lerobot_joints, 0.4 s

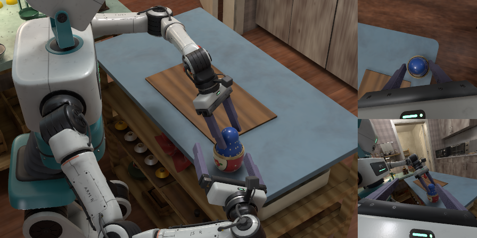R joints 29 55 3 72 -41 107 -47, 428 -339 280, 2 100 -7, 92 -5 -39, 128. L joints 85 6 -83 87 -111 76 37, 507 -112 123, 31 -29 -91, -70 -72 -1, 78. Torso joints 290. Camera 185 -1261 1214, 11 75 -65, 98 -17 -3
{"right_j1.pos": 29.0, "right_j2.pos": 55.3, "right_j3.pos": 2.8, "right_j4.pos": 71.9, "right_j5.pos": -40.7, "right_j6.pos": 106.5, "right_j7.pos": -47.4, "right_grip.pos": 100, "left_j1.pos": 84.6, "left_j2.pos": 6.0, "left_j3.pos": -83.0, "left_j4.pos": 87.2, "left_j5.pos": -110.8, "left_j6.pos": 76.3, "left_j7.pos": 37.4, "left_grip.pos": 61, "t1.pos": 289.8}

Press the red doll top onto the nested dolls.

{"right_j1.pos": 29.0, "right_j2.pos": 55.3, "right_j3.pos": 2.8, "right_j4.pos": 71.9, "right_j5.pos": -40.7, "right_j6.pos": 106.5, "right_j7.pos": -47.4, "right_grip.pos": 100, "left_j1.pos": 88.4, "left_j2.pos": 7.4, "left_j3.pos": -79.9, "left_j4.pos": 88.6, "left_j5.pos": -107.1, "left_j6.pos": 80.0, "left_j7.pos": 37.1, "left_grip.pos": 61, "t1.pos": 289.8}
